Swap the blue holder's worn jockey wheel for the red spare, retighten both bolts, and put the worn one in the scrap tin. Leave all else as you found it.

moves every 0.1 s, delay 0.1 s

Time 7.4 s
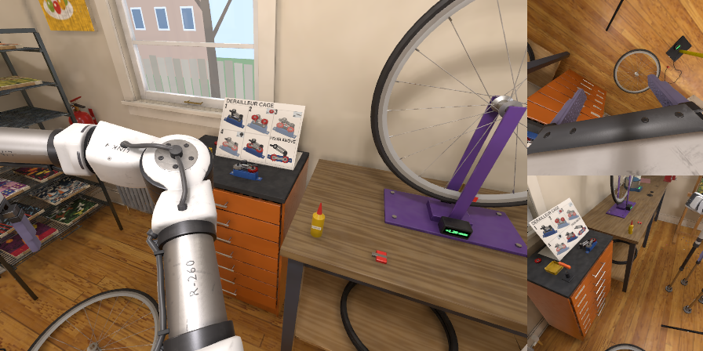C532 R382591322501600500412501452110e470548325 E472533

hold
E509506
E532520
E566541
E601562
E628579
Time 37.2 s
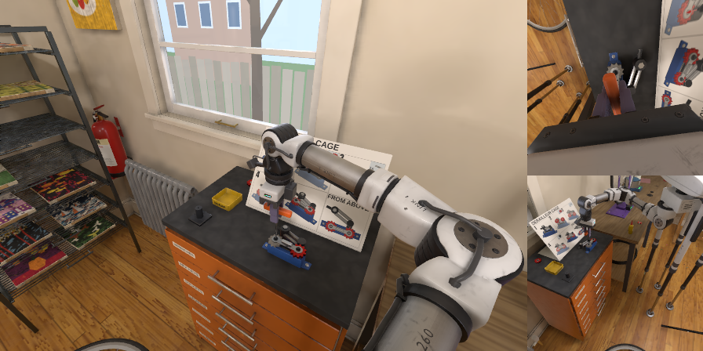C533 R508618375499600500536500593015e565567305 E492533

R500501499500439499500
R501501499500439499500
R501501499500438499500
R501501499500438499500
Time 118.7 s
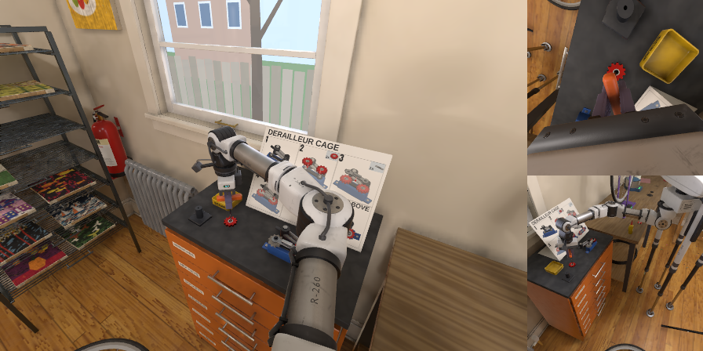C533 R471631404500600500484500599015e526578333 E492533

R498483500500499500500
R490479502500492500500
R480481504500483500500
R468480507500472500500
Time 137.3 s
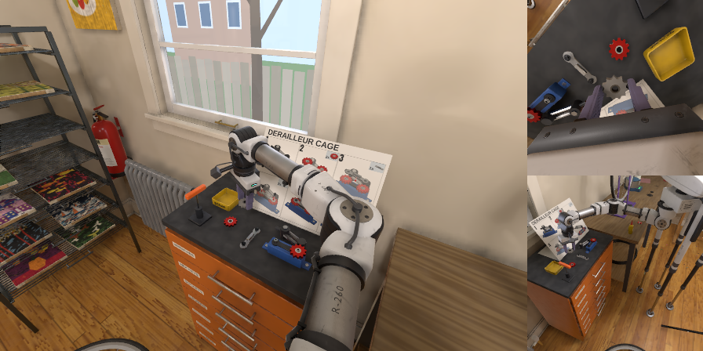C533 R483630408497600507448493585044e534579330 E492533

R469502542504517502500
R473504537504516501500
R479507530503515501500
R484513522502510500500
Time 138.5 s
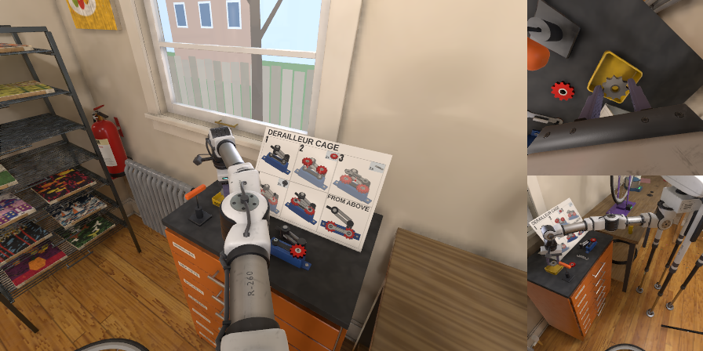C533 R465638432498599513479486597044e491582338 E492533

hold
R499508504502501500500
R498516507504501501500
R498521506
R500519503
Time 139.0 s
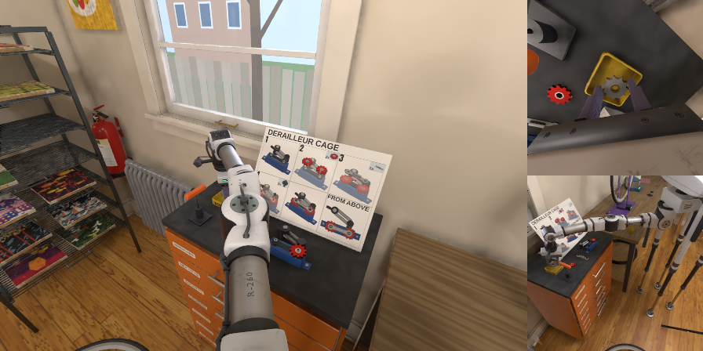C533 R464642434497599517480483597044e491585338 E492533

R500515500
R500510500500500500510
R500505500500500500507
hold
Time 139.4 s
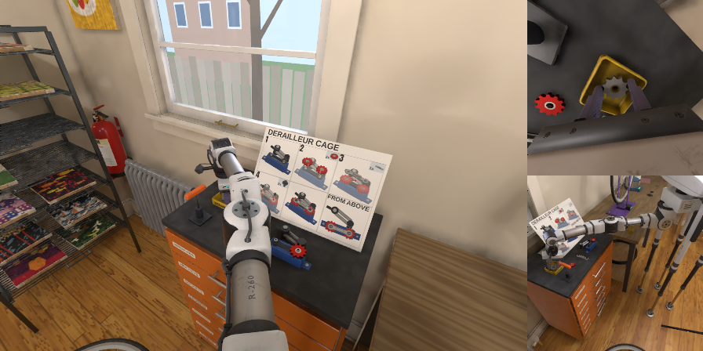C533 R464648434497599517480483596044e491587338 E492533

hold
hold
hold
hold
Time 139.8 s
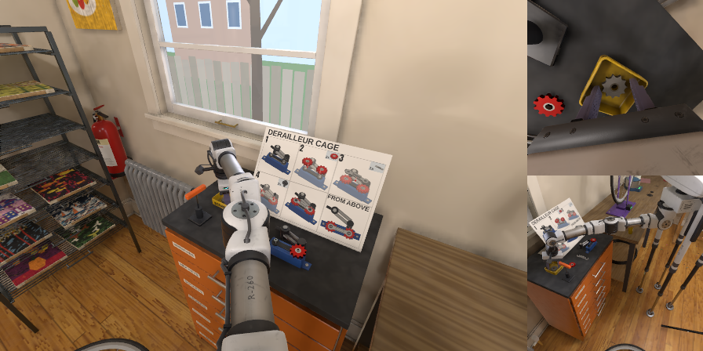C533 R464648434497599517480483596051e491588338 E492533

hold
R500491500
R500481500
R501471497
R502468493500498500507
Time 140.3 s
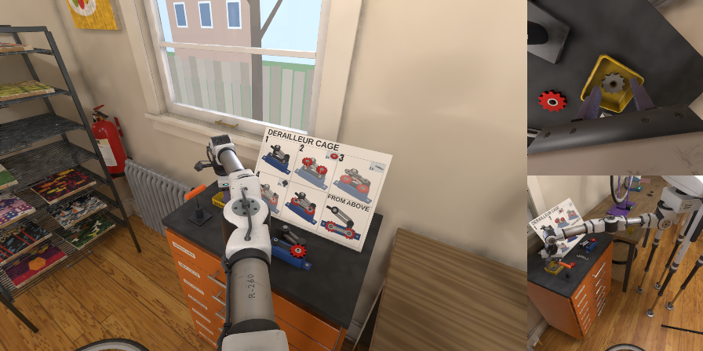C533 R464642434497598517480483596051e493584338 E492533

R505475482498489498500
R507485470495478497500
R510494458493470496500
R511499453492466496500
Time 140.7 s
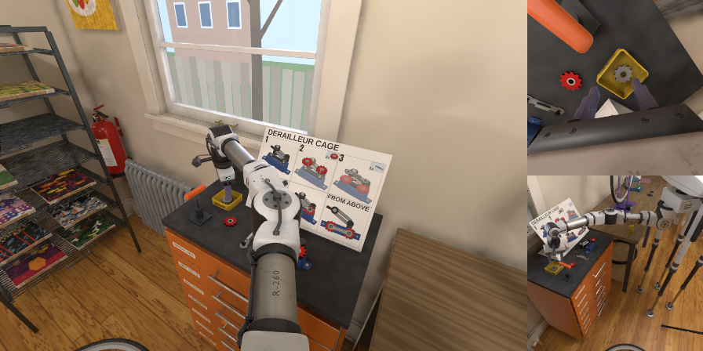C533 R466634425497599512461487591058e505581337 E492533

R510504455491465496500
R509508463492469496500
R506513473494480497500e517509496
R504516482
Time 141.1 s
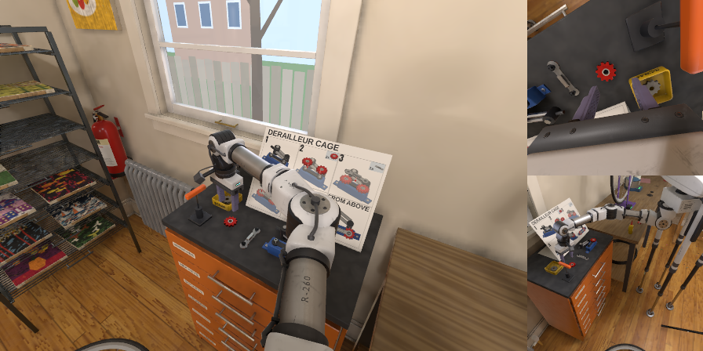C533 R470636409500600502424499565058e522580334 E492533

R502515490
R501511496
R500506500500500500500
R500502500
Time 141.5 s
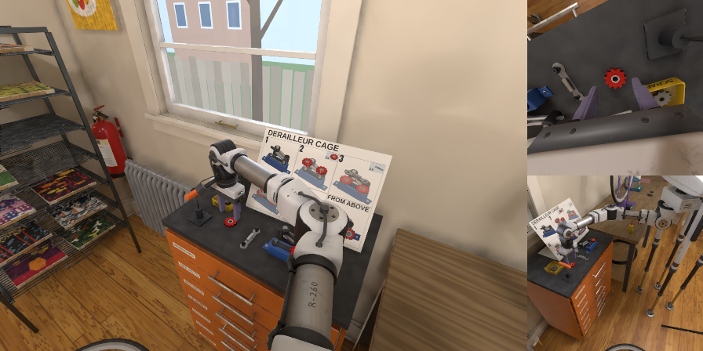C533 R471642405500600500422500563058e526584333 E492533

hold
hold
hold
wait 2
R500508500500504500500
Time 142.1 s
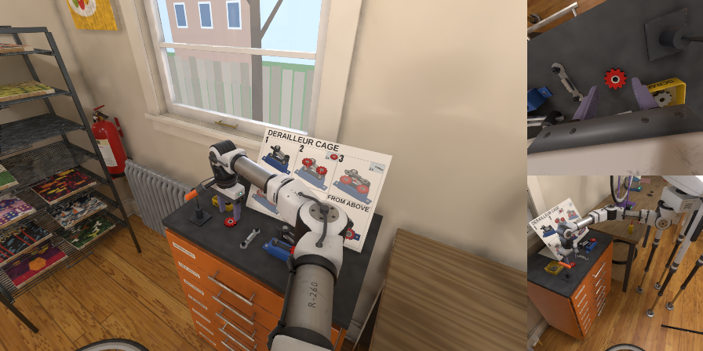C533 R471642405500600500422500563058e526585333 E492533

R500516500500507500500
R499520501500506500500
R499518501500503500500
R500514500
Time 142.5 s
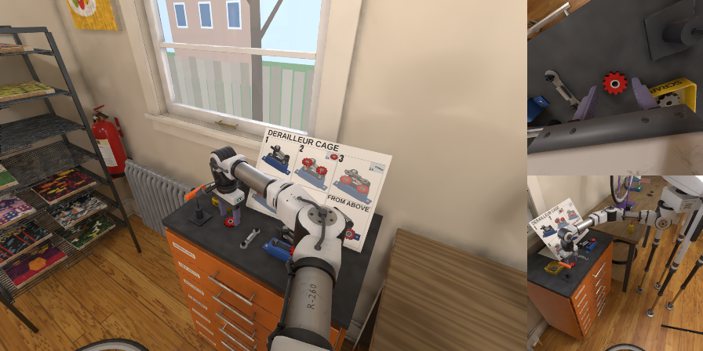C533 R471648405500600500427500568058e526587333 E492533

R500510500
hold
R500501500
hold
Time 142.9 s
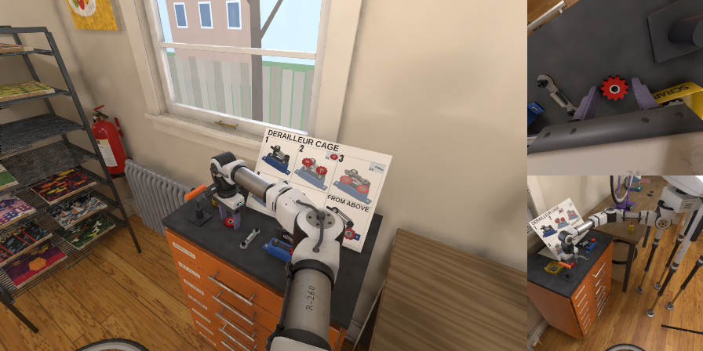C533 R471651405500600500427500569058e525589333 E492533

R501500500500500500460
R500500500500500500460
R500500500500500500460
R500500500500500500460
R500500500500500500460
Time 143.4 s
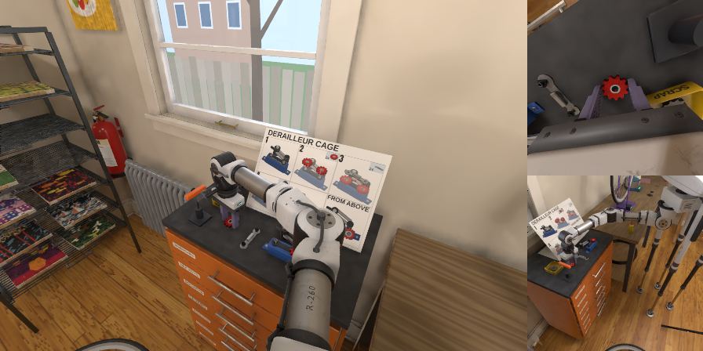C533 R471651405500600500427500569044e525589333 E492533

R500500500500500500490
R500500500500500500490
R500500500500500500490
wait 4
R500490500
R500479500
R500467500
R501461498
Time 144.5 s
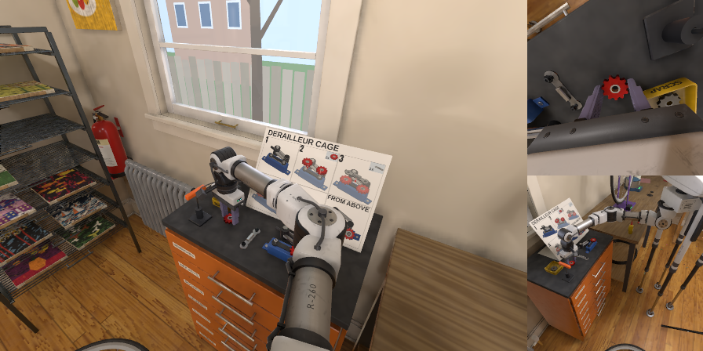C533 R471646405500600500427500569044e525587333 E492533

R506459495
R513464489500499500500
R524475481500496501500
R534487473499494500500
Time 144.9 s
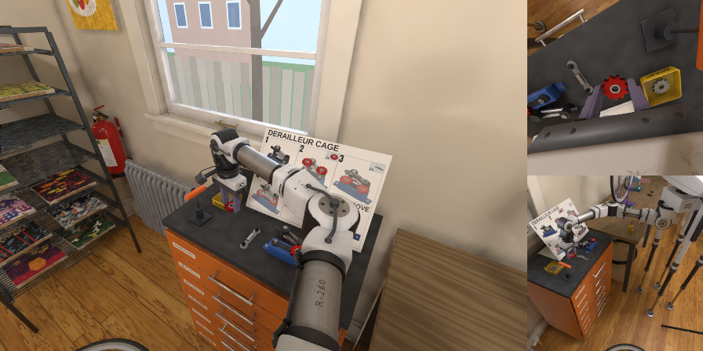C533 R475630402500600501427500568044e529579332 E492533

R540496468499493500500
R542499466499493500500
R542500465499493500500
R541501466499493500500
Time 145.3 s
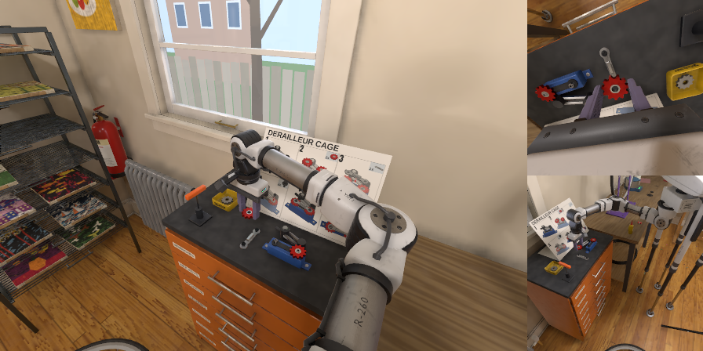C533 R493628387500600500420500559044e552578319 E492533

R537504470499494500500
R532507474499494500500
R523512481
R516515487500498500500e515512484
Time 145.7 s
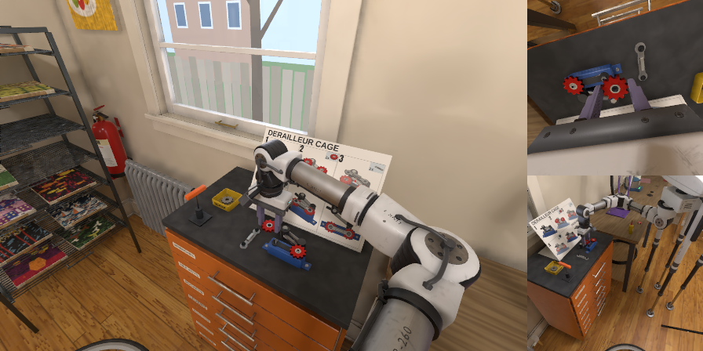C533 R505630377500600500415500553044e562579310 E492533

R509515493
R504511497
R501505500
hold
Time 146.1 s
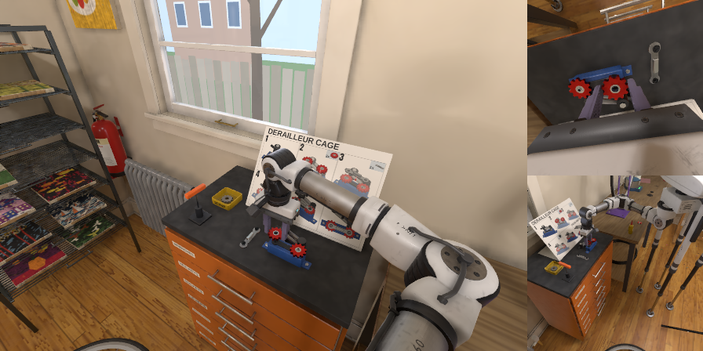C533 R508634375500600500415500552044e566582306 E492533

hold
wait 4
R500505499
R499510499
R500511499
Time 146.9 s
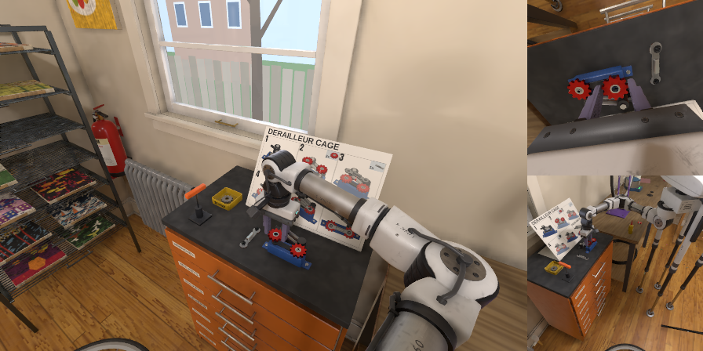C533 R508635375500600500415500552044e566582306 E492533

R500508500
hold
hold
R500501500
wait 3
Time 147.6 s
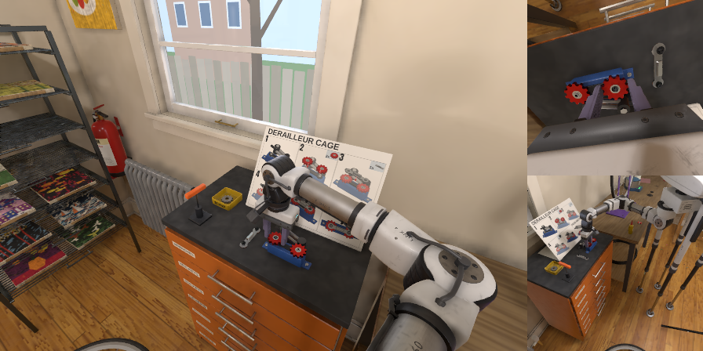C533 R508638375500600500415500552044e566584306 E492533

hold
hold
R500501501
R501501501
R501501502
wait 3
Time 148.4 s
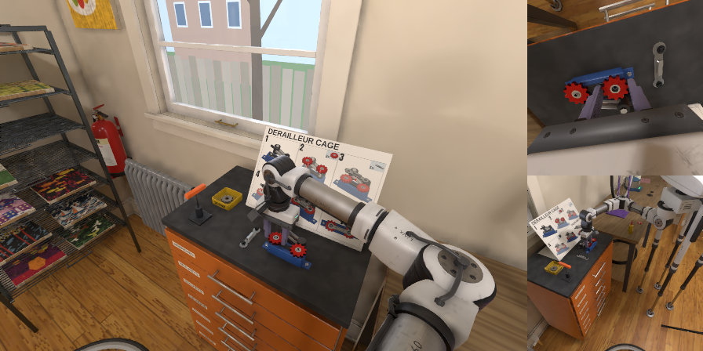C533 R508638375500600500415500552044e566584306 E492533

R500500500
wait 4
R500503500
R500506500500500500510
hold
R500502500
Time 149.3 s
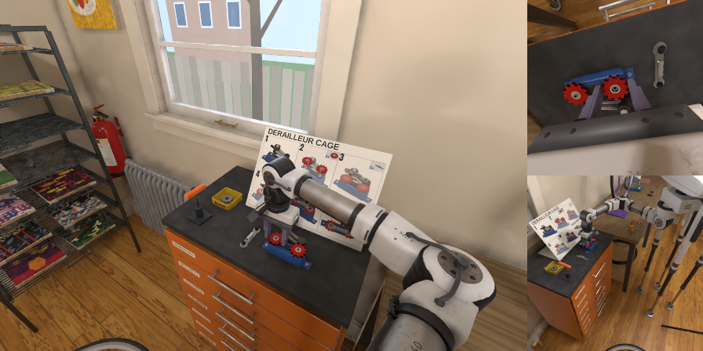C533 R508639375500600500415500552044e566584306 E492533

hold
hold
hold
R500489500
R498478501
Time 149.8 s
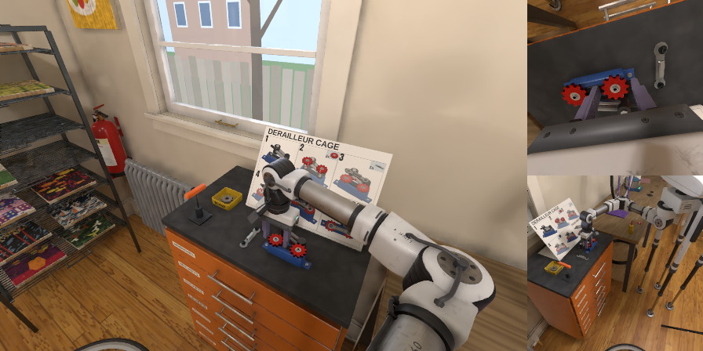C533 R508640375500600500415500552054e566585306 E492533

R492470505
R484471510500500500482
R471480518
R462493523
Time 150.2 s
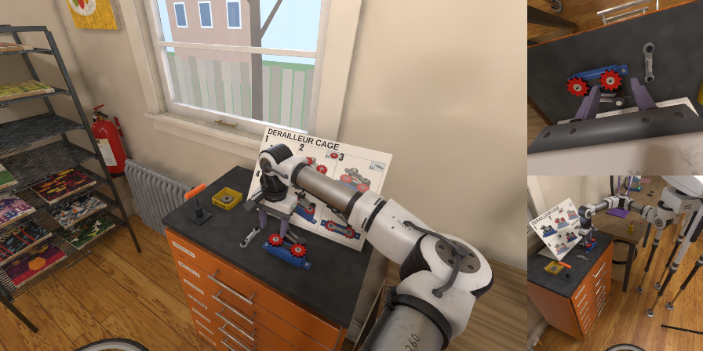C533 R504628378500600500415500552054e561578311 E492533

R462508522
R470519518500501500500
R482526512
R491528506
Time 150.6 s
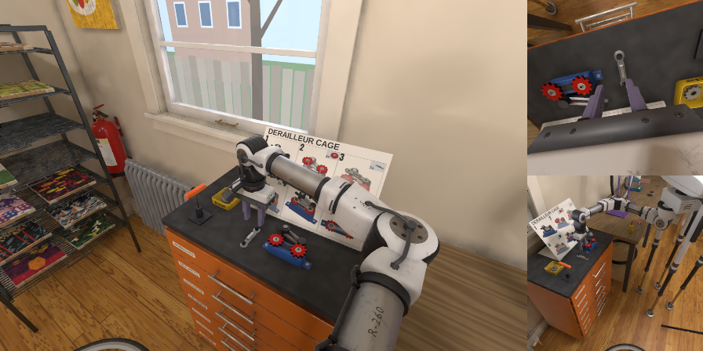C533 R491631385500600499415500553036e552579319 E492533

R497522502
R498514501
R500506501
hold
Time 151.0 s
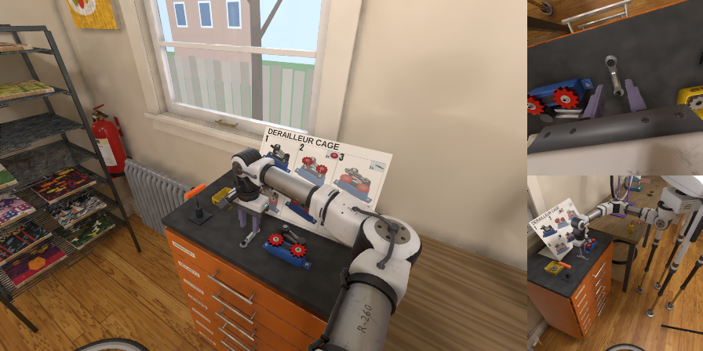C533 R489640387500600500415500553036e550583321 E492533

hold
hold
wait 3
R500507500500500500488
R500514500500499499500
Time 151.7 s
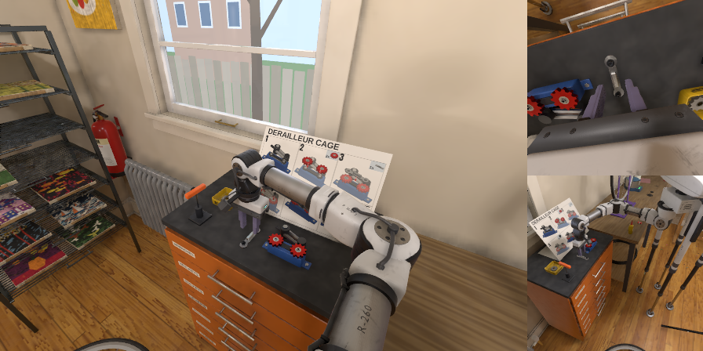C533 R489641387500600500415500553036e550584321 E492533

R500518500
R500517500
R500513500
R500509500
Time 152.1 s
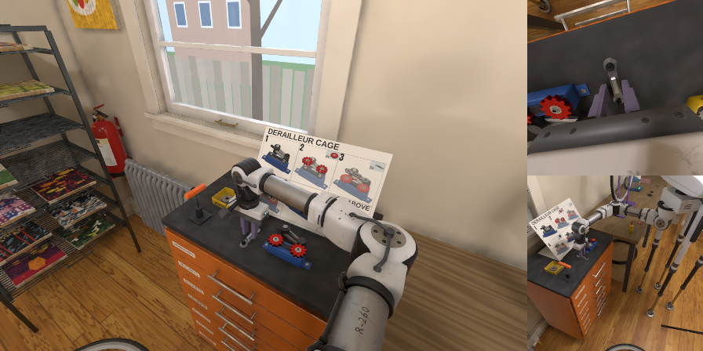C533 R489648387501600500415501552024e550586321 E492533

R500505500
R500502500
hold
R500499500500500500476
hold
R500500500
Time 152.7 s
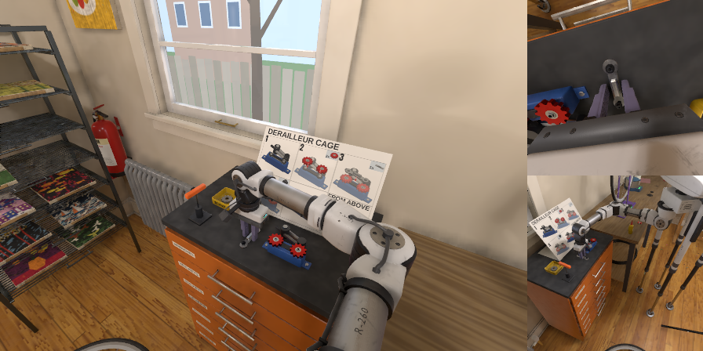C533 R489649387501600500415501552024e550588321 E492533

hold
hold
hold
hold
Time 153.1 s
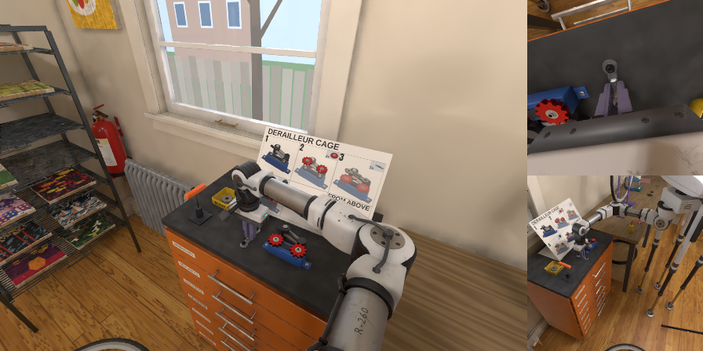C533 R489649387501600500415501552009e550588321 E492533

hold
R500490500
R500479500e500494500
R500466500
R501460499
R505457497500501500500
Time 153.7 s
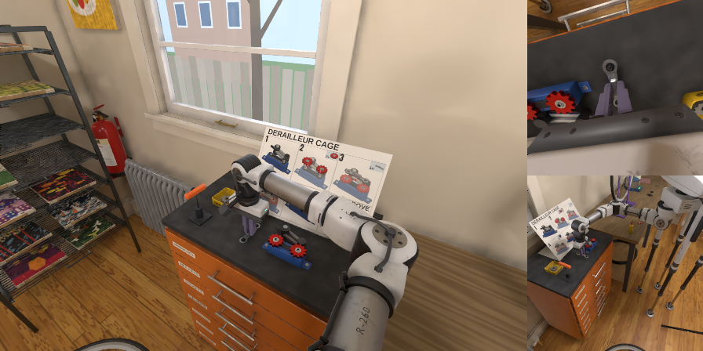C533 R489640387501600500415500552009e550583321 E492533

R509461494500504500500
R514472491500518500500
R518483489500534501500
R523492485500543501500
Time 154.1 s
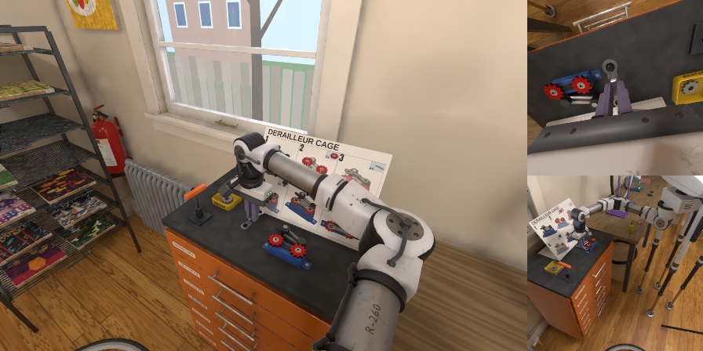C533 R492627385501600500421500561009e552577319 E492533

R528497483499546501500
R530500481499547500500
R530501481499547500500
R529501482500546500500
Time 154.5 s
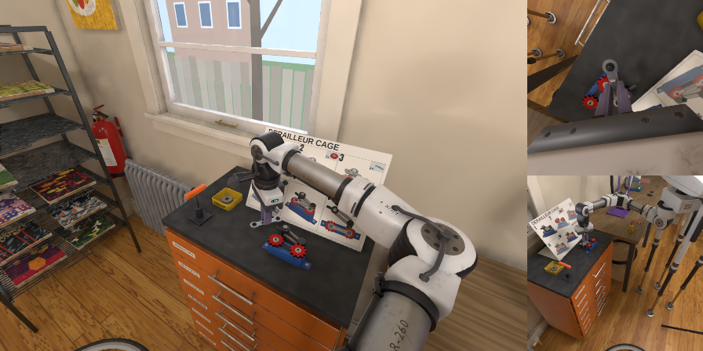C533 R504625377500600500480500598009e564575308 E492533

R527502483500545501500
R522504486500541501500e515501481
R517507490500535500500e511504486
R513512492500522500500
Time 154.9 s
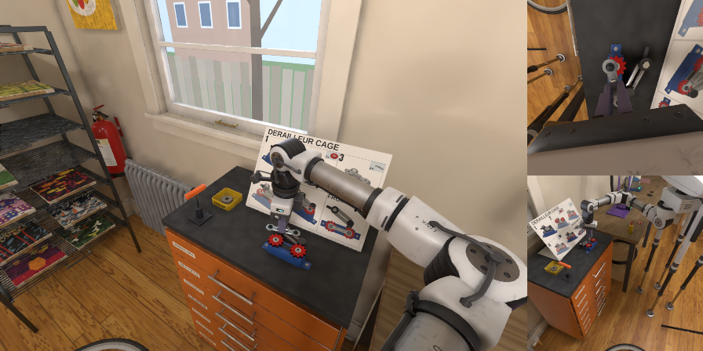C533 R514625371499600500534500594009e570575301 E492533

R511517492500510500500
R508516495
R504511498
R501505500
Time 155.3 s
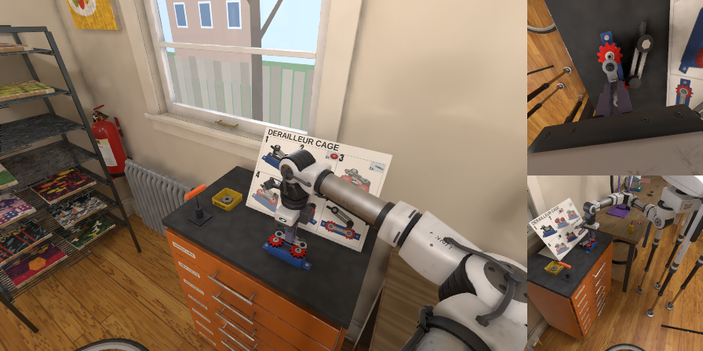C533 R518632368500600500553500585009e573578296 E492533

R500502500
hold
hold
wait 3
R495501503
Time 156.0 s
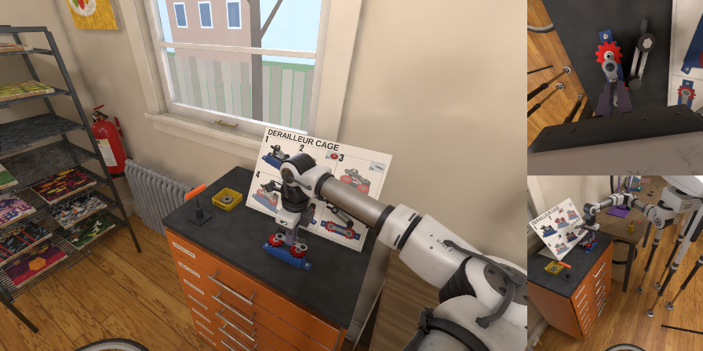C533 R519633368500600500553500585009e573579296 E492533

R492502505499499500500
R492504505
R496505503
R498505501
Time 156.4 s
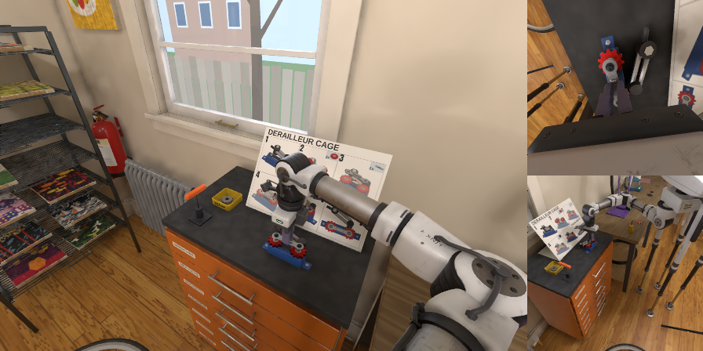C533 R516634370500600499552501585009e572579299 E492533

R499505500
hold
hold
hold
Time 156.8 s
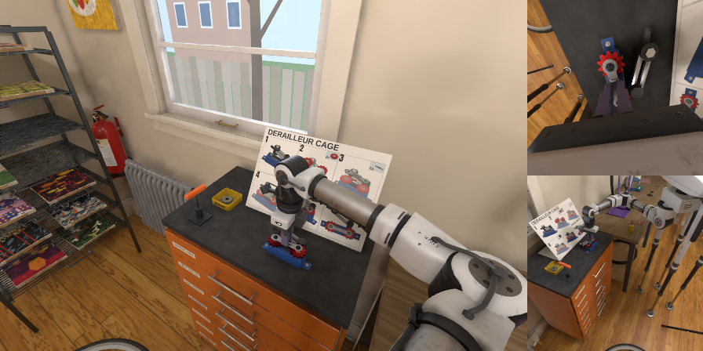C533 R516636370500600500552501585009e571580299 E492533

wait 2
R501502500
R501504500501500499500
R501505500
R500504501
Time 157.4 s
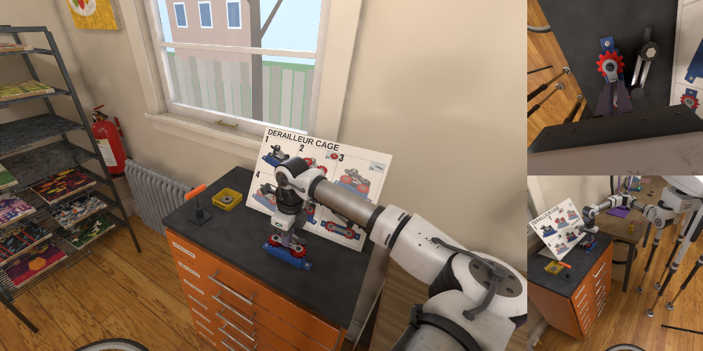C533 R516637370500600500552500585009e571580299 E492533

hold
R500501500
hold
hold
R500500500500500500533
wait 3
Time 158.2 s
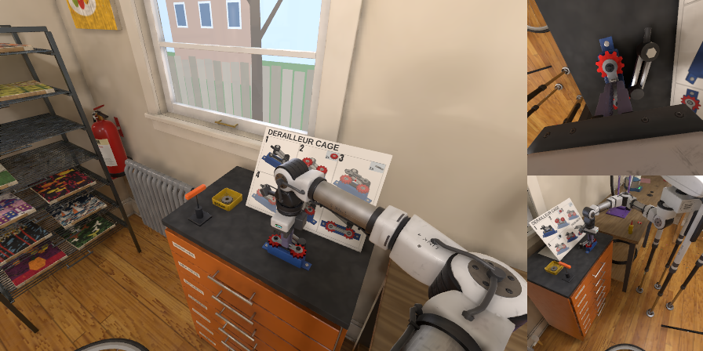C533 R516638370501600500552499585009e571581299 E492533

hold
hold
hold
hold
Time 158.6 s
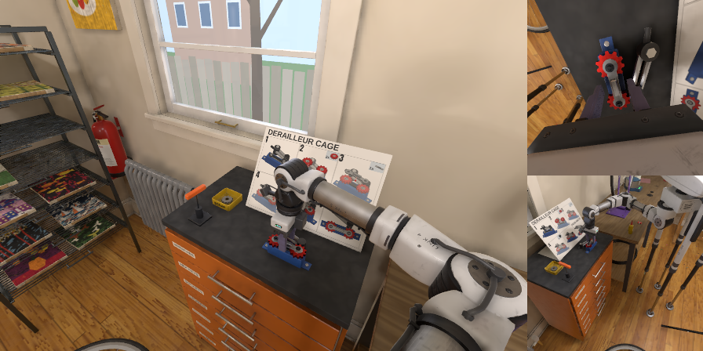C533 R516637370501600500552499585042e571581299 E492533

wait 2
R500491500
R498482501
R491479505500495500500
R481483510499489500503
